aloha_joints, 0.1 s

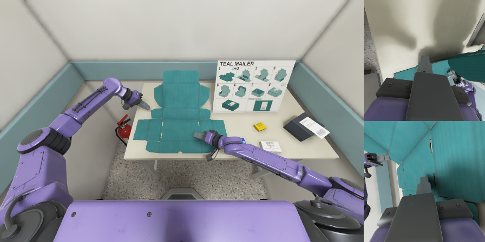R joints 21 62 124 129 -139 -32 92, 440 -81 18, 54 65 -53, 4 -65 -76, 0. L joints 69 45 107 69 -46 -84 40, 612 210 54, 6 -60 -80, -1 -80 60, 0. Torso joints 706. Base. Head 0 55. Camera 119 0 611, 57 0 -82, 0 -100 0
[1.200, 0.791, 1.868, 1.204, -0.796, -1.465, 0.690, 0.00, 0.369, 1.084, 2.164, 2.251, -2.420, -0.561, 1.598, 0.00, 0.706, 0.000, 0.000, 0.000, -0.001, 0.961]

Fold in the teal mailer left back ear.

[1.171, 0.792, 1.846, 1.254, -0.835, -1.394, 0.692, 0.00, 0.379, 1.065, 2.143, 2.227, -2.402, -0.587, 1.588, 0.00, 0.705, 0.000, 0.000, 0.000, 0.000, 0.961]
